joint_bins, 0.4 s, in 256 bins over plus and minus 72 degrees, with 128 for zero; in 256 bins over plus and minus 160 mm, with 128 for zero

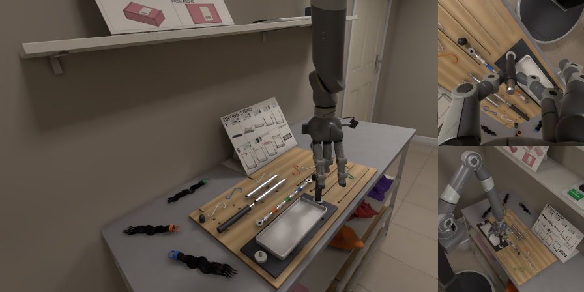R joints -1 44 -31 132 63 26 146, 388 -178 175, 0 0 -100, -45 89 0, 16, tips 0 -21 176, 30 95 176, 0 19 178, -30 99 175. Torso joints 990. Base. Camera 314 541 588, 49 -76 -42, -86 -49 -12

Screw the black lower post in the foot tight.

131 127 131 128 125 125 115 38 128 118 131 128 128 128 128 142 132 128 128 128 128 128 128 128
